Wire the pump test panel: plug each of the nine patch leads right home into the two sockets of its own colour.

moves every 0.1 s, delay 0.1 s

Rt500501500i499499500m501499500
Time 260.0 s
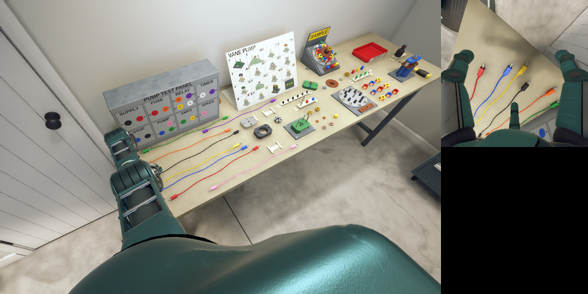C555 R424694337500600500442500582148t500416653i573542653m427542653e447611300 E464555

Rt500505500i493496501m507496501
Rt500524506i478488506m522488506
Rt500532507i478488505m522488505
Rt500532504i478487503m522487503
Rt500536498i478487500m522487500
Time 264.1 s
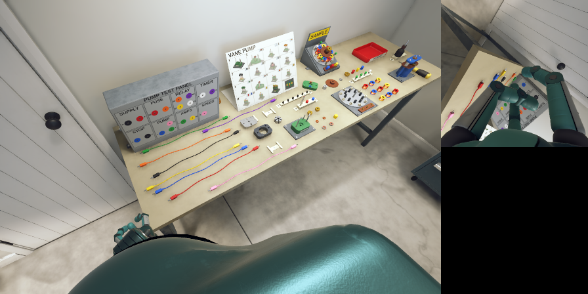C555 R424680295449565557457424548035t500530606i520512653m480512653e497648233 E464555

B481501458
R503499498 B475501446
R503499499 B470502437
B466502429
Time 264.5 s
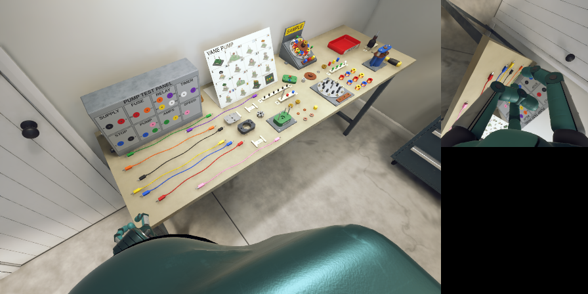C555 R424680295449565557457424548035t500530606i520512653m480512653e497648232 E464555

B465503423
B464503422
B464503424
B465502428
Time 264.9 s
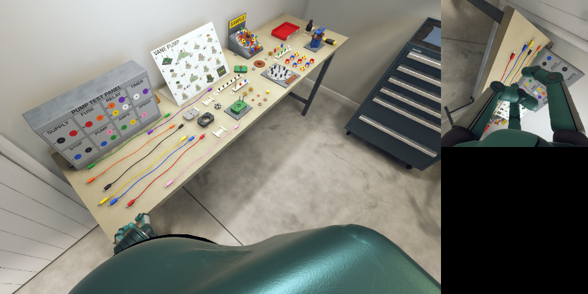C555 R424680295449565557457424548035t500530607i520512653m480512653e496648233 E464555

B468502434
B473502442
B478501452
B484501466
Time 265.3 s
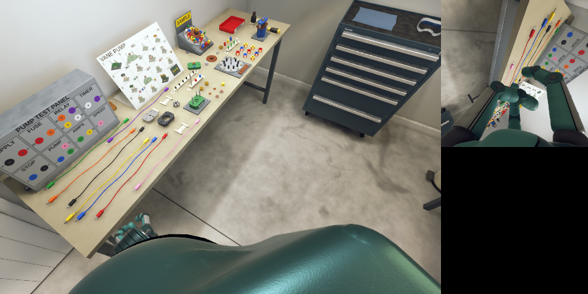C555 R424680295449564557457424548035t500530606i520512653m480512653e496648233 E464555

R498501501 B490501480
B498500492
R498500500 B509500495
B521500490
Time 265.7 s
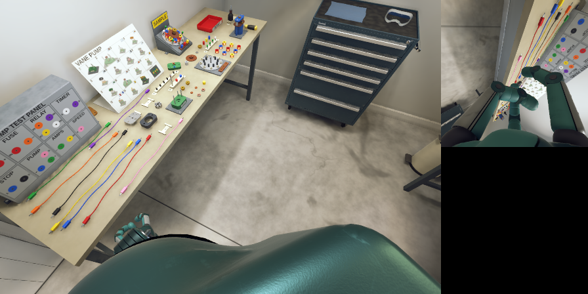C555 R424680295449564557457424548035t500530607i520512653m480512653e496648233 E464555

B534500481
R498502504 B545499474
B554499468
B560498466
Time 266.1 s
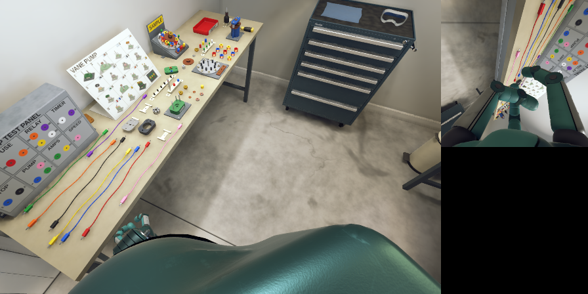C555 R424679295449564557457423548035t500530606i520512653m480512653e496648234 E464555

R500501502 B565498464
B568498464
B569498464
B566498465
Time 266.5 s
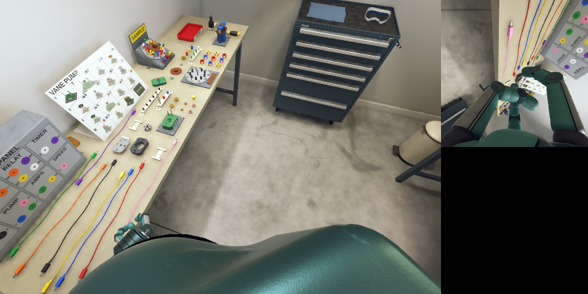C555 R424680295449565557457424548035t500530606i520512653m480512653e497648233 E464555

B561498467
B553498472
B544499477
B533499483
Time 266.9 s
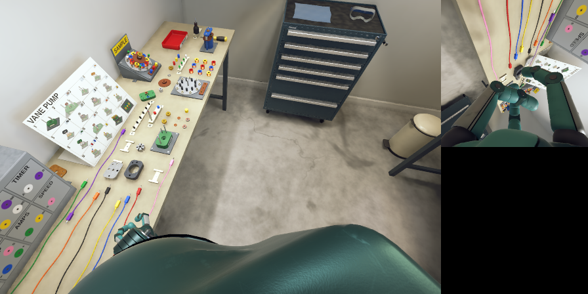C555 R425680295449565557457424549035t500530606i520512653m480512653e497648232 E464555

R502498497 B522499489
hold
R501499497
hold
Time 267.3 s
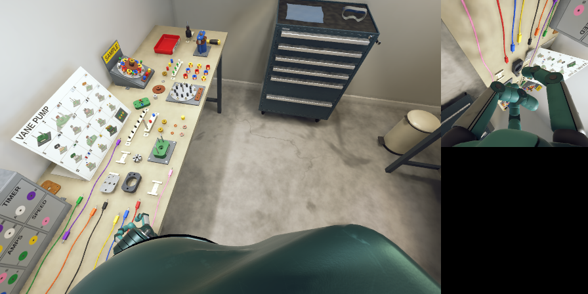C555 R424680294449565557457424549035t500530606i520512653m480512653e497648232 E464555

hold
hold
hold
hold
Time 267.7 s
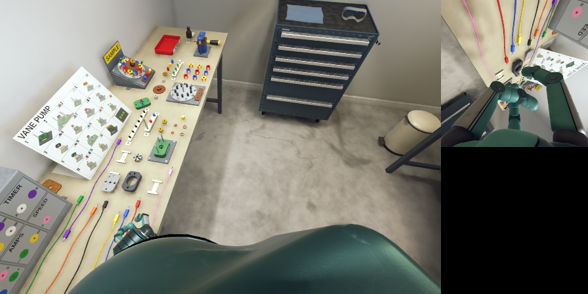C555 R424680295449564557457424548035t500530607i520512653m480512653e496648234 E464555

hold
hold
B500500501
B502500507
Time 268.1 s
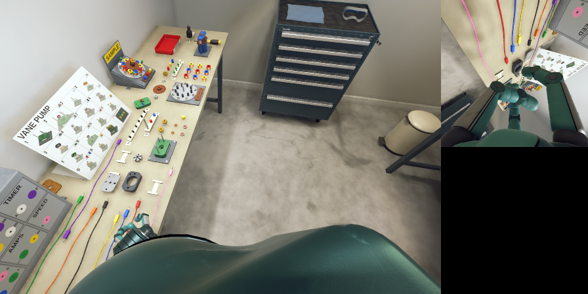C555 R424680295449565557457424548035t500530606i520512653m480512653e497648233 E464555

B505500520
B509500536
B512501550
R498500500 B514501562
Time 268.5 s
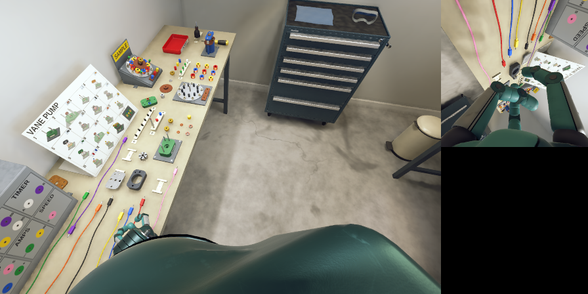C555 R424680295449564557457424548035t500530607i520512653m480512653e496648233 E464555

B516501570
R499500499 B518501575
B519501579
B519502580
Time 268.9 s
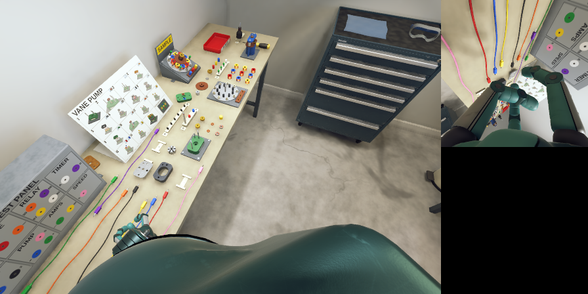C555 R424680295449565557457424548035t500530606i520512653m480512653e496648233 E464555

B518501576
B517501568
B515501559
B512501549
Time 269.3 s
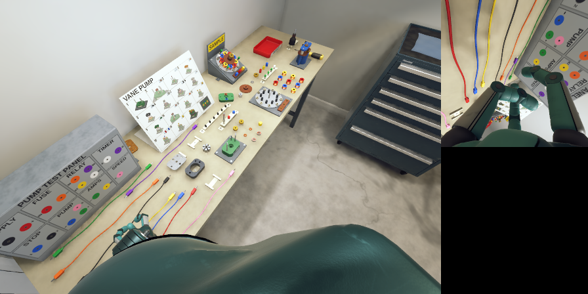C555 R424680294449565557457424548035t500530606i520512653m480512653e497648233 E464555

R501500500 B508501534
B504500518
hold
R502499500
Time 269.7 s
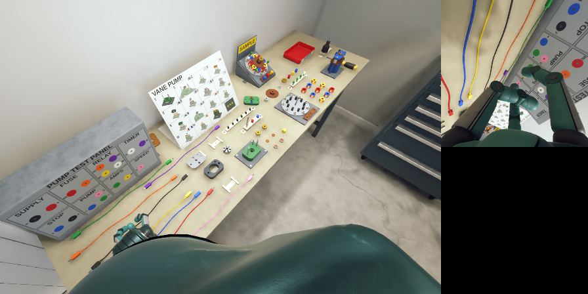C555 R424680295449565557457424548035t500530606i520512653m480512653e497648233 E464555

hold
R500500500
hold
hold
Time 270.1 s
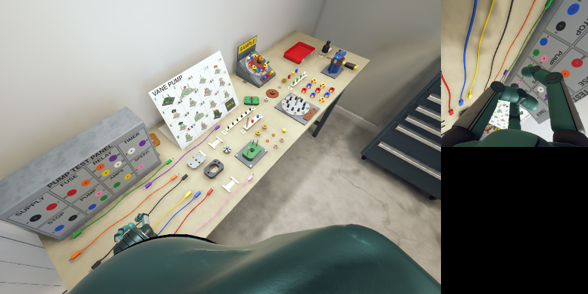C555 R424680295449565557457424548035t500530606i520512653m480512653e496648233 E464555

hold
hold
E502500
E517502
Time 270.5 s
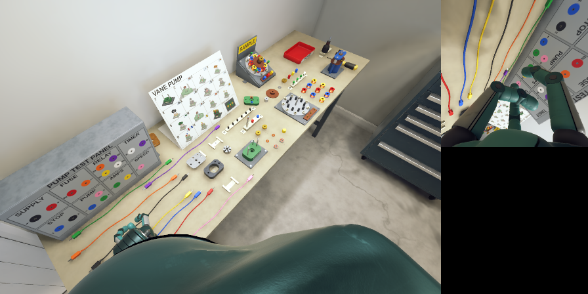C555 R424680295449565557457424548035t500530607i520512653m480512653e497648233 E464555

E545505
E581508
E613511
E634513
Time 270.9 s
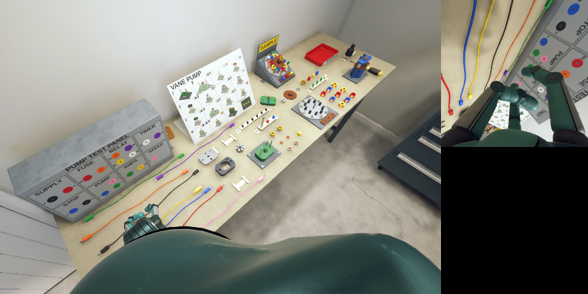C556 R434680304458565563464424554035t500530606i520512653m480512653e497647232 E472556

E640514
E631513
E607511
E571507
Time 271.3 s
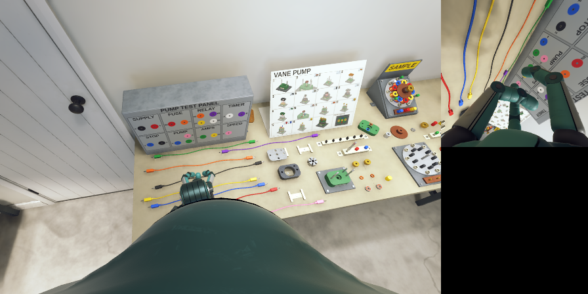C559 R482678325498565576498424565035t500530607i520512653m480512653e497646231 E504559

hold
hold
hold
hold
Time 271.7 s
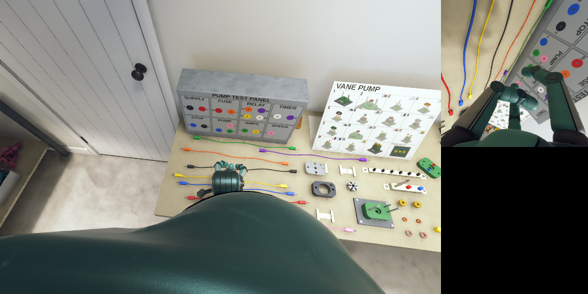C561 R505678326516565575514424563035t500530606i520512653m480512653e497646230 E518561

hold
hold
R498501500500498500500
R495502499500495500500
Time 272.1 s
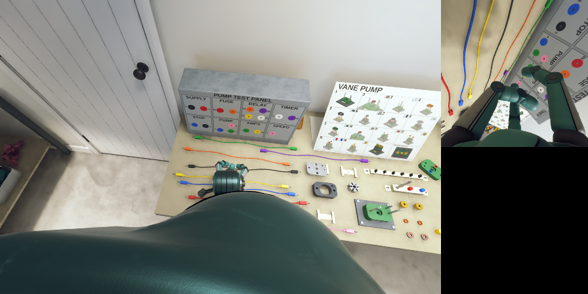C561 R505678326516565575514424563035t500530606i520512653m480512653e497646230 E518561

R491505498500491500500
R487507498500487500500
R483508498500484500500
R481509499500481500500
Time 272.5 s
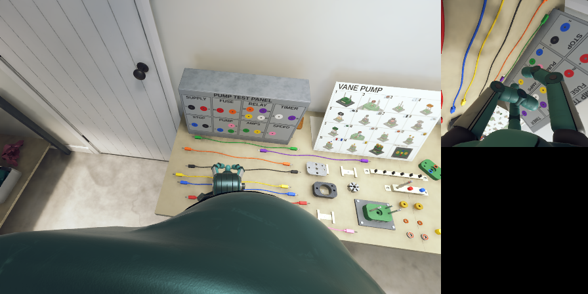C561 R500680325505565576505424564035t500530607i520512653m480512653e497646229 E518561

R480510498500480500500
R480510498500480500500
R480510498500480500500
R479510499500480500500
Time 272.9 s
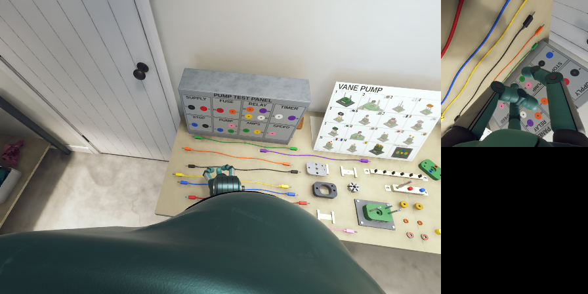C561 R491684324484565575486424563035t500530606i520512653m480512653e497646228 E518561

R479510500500480500500
R479510500500480500500
R480510500500480500500
R480509500500480500500
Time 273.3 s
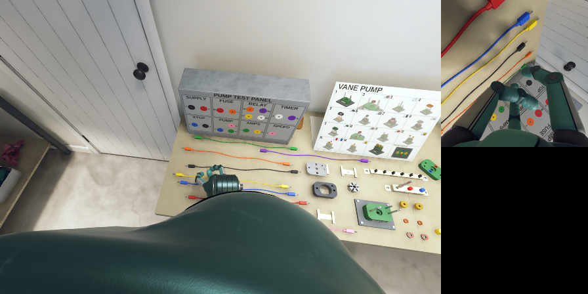C561 R482689324463565567469424557035t500530607i520512653m480512653e497646230 E518561

R480509500500481500500
R479510500500481500500
R479510500500480500500
R479510500500480500500
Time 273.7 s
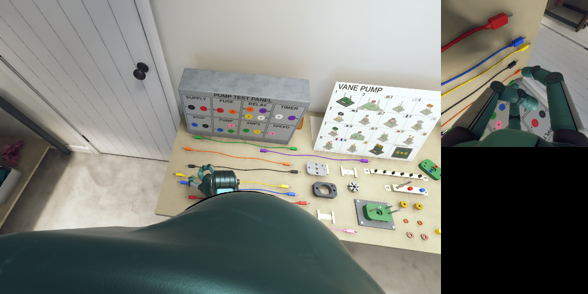C561 R473693324446564554454424546035t500530606i520512653m480512653e498646234 E518561

R479510501500481500500
R480510501500482500500
R483510501500484500500
R487510500500488500500
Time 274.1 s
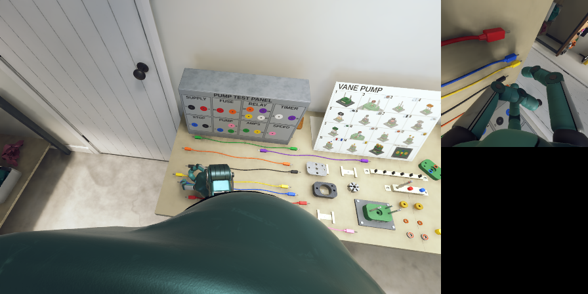C561 R464697324434564538444423531035t500530607i520512653m480512653e498647241 E518561

R492510500500493500500
R496508500500496500500
R499506499
R500504500
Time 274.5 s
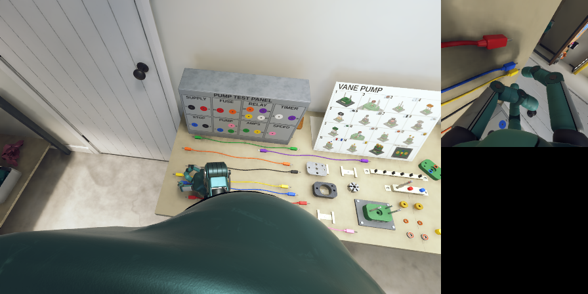C561 R461701324430564531441423526035t500530606i520512653m480512653e497647245 E518561

hold
R500501500
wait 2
R500502499499501500500
R499505499
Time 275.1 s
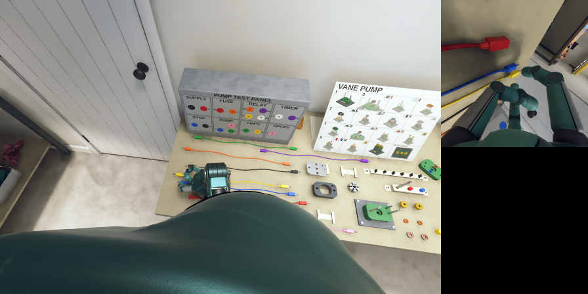C561 R461701324430564531441423526035t500530606i520512653m480512653e497647245 E518561

R499509499500502500500
R499511499500502500500
R500512498500502500500
R500510500
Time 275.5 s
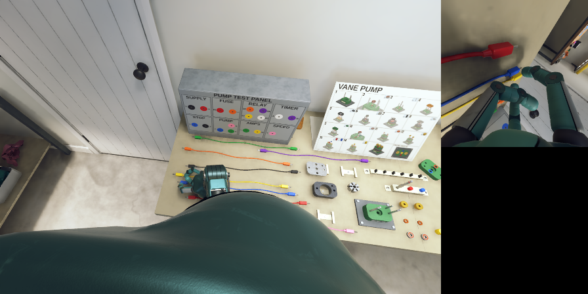C561 R461705323431565532442424528035t500530607i520512653m480512653e497647244 E518561

R500508500
R500505501
R500503500
R500501500
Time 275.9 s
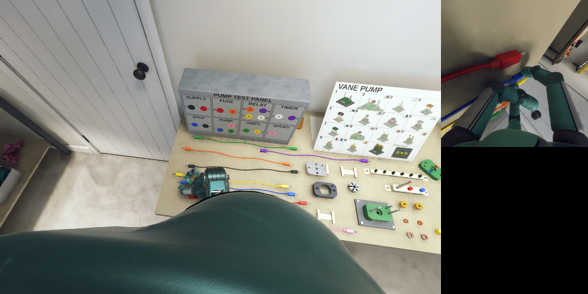C561 R461708323431564533442424528035t500530606i520512653m480512653e497647244 E518561

hold
hold
Ri492495500m508495500
Ri482490491m518490491
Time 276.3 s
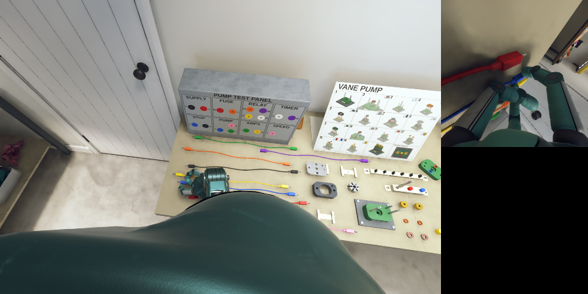C561 R461708323431564533442424528034t500530606i520512653m480512653e497647244 E518561

Ri482489490m518489490
Ri482490488m518490488
Ri483490488m517490488
Rm517490488
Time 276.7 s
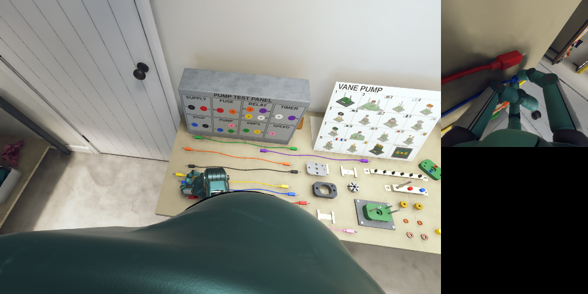C561 R461708323431564533442423528021t500530607i512507650m489506649e497647244 E518561

hold
hold
hold
R500497500
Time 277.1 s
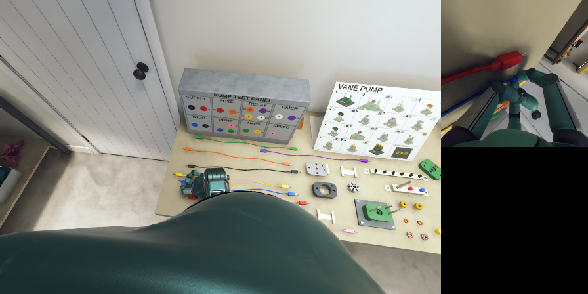C561 R461708323431564533442424528021t500530607i512507650m489506649e497647244 E518561

R500493501500501500500
R500489504500504501500
R501488507500507501500
R501487512500510500500
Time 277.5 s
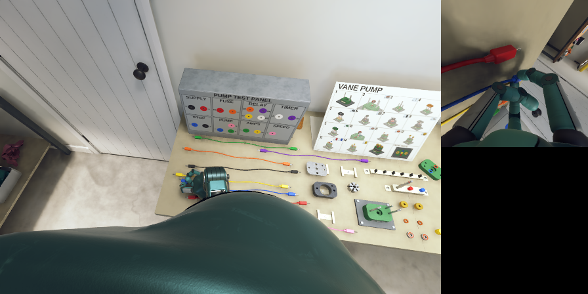C561 R461705324432564536443423530021t500530606i512507650m490506648e497647244 E518561

R501488515500514500500
R501490519500517500500
R501492520500518501500
R501493521501518501500
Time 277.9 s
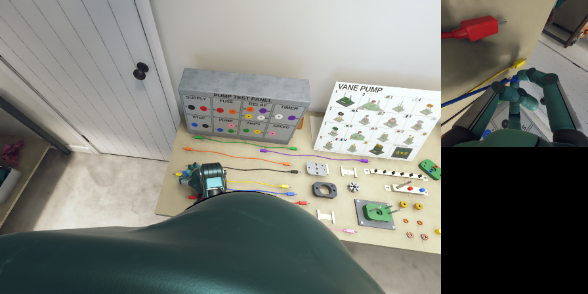C561 R462701331441564549451423541021t500530606i512507650m490506648e497647245 E518561

R501493521501519500500
R501493521500519500500
R500493521500519500500
R501493521501519500500
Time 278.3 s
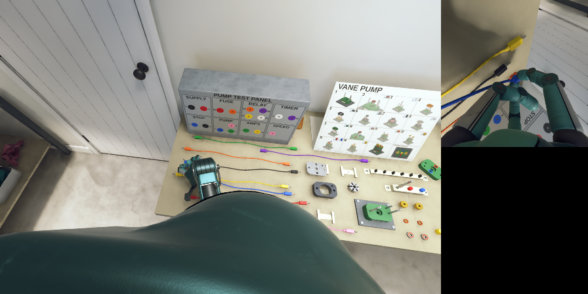C561 R463698340456564563464423552021t500530607i512507650m490506648e496647248 E518561

R500493521501519500500
R501493521500519501500
R500493521500518501500
R500493521500518500500
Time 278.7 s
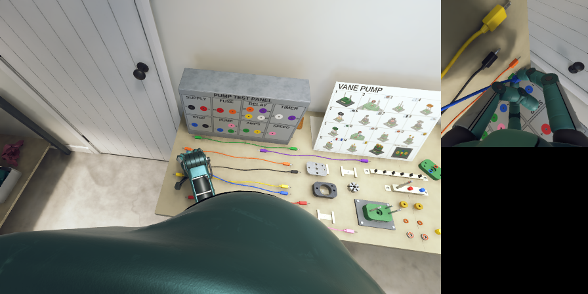C561 R463695349474563573480422560021t500530606i512507650m490506648e494646254 E518561

R500493522500519500500
R500493522501519500500
R501493522501519500500
R500494521500517500500
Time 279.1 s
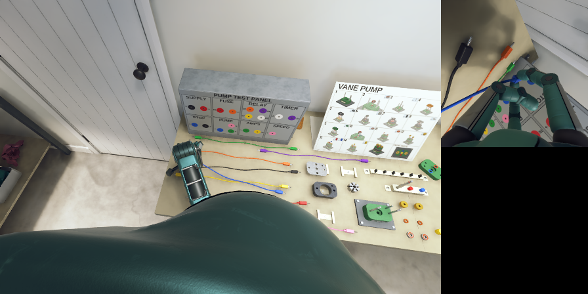C561 R464692358494562578496422562021t500530607i512507650m490506648e491645262 E518561

R500494520500515500500
R501496518500511500500
R501497515500507500500
R502498512500504500500
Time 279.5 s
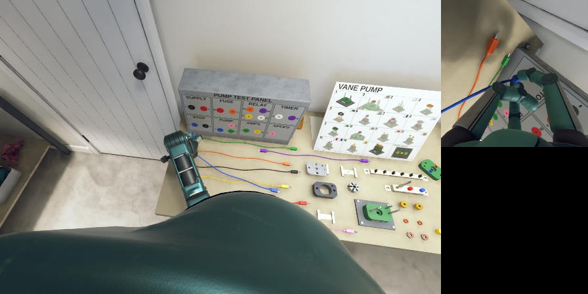C561 R465690366510562578508422562021t500530606i512507650m490506648e486642270 E518561

R501499508
R501500505
R500500503
hold
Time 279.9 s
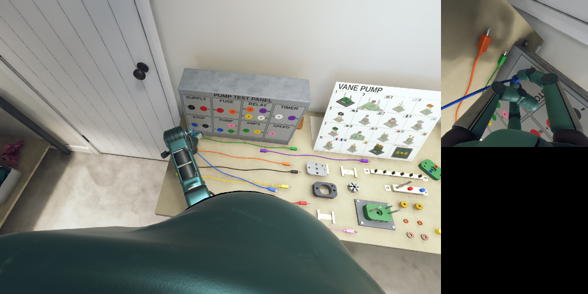C561 R465690370511562577509422562021t500530606i512507650m490506648e485640274 E518561

R500500501
hold
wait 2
R500500501
R501500503
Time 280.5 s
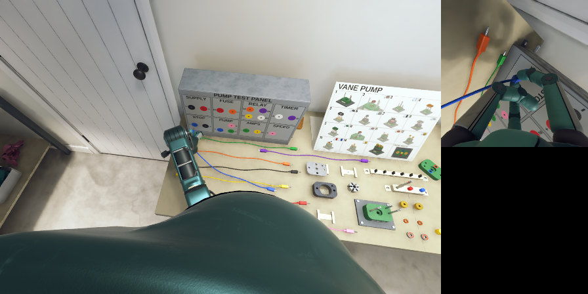C561 R465690370511562577509422562021t500530606i512507650m490506648e485640275 E518561

R501499504
R501499504
R501500504
R501500504
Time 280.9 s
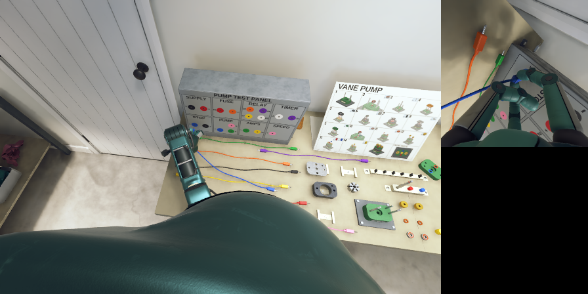C561 R466690371511562577509422562021t500530606i512507650m490506648e485640276 E518561

R501500505
R500500506
R500500506
R501500506
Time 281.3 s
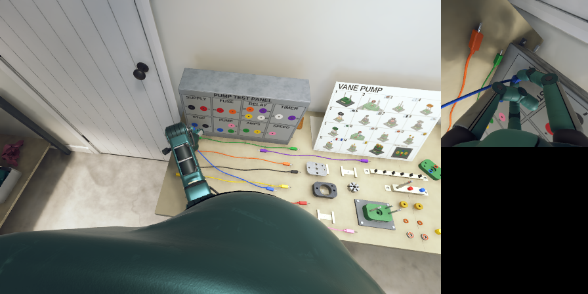C561 R466690373511562577509422562021t500530607i512507650m490506648e485639278 E518561

R501500505
R501499506
R501499507
R501500509
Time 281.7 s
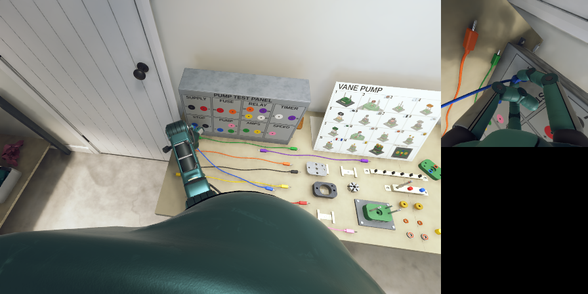C561 R466690375511562577509422562021t500530606i512507650m490506648e484638280 E518561

R501500509500501500500
R501500509
R502500511
R502499513
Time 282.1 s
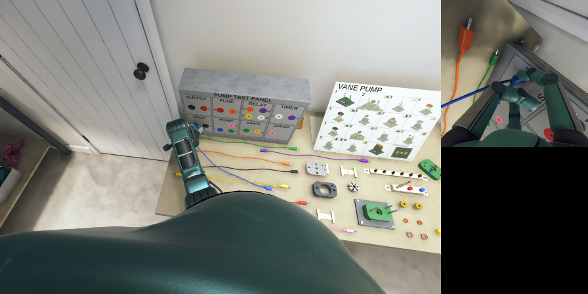C561 R467690377512563577510422562021t500530606i512507649m490506648e484637282 E518561

R502499514501500500500
R502500514
R502499515t500499498
R500501502500500500500t500499499
